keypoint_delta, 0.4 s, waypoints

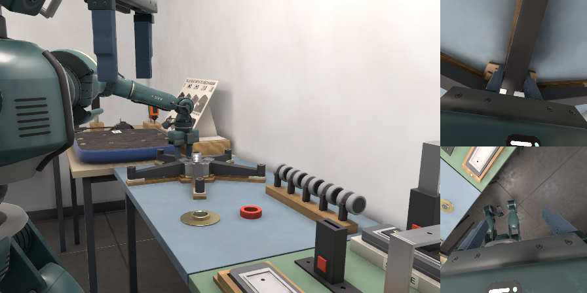R -113 6 497, 0 100 0, -14 0 -99, 110. L -132 351 1430, -1 100 0, 74 0 67, 37. Base. Camera 391, 0 20 98, 100 -1 0

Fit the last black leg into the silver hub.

R500500500 L500500501513500509488500486 B500500500
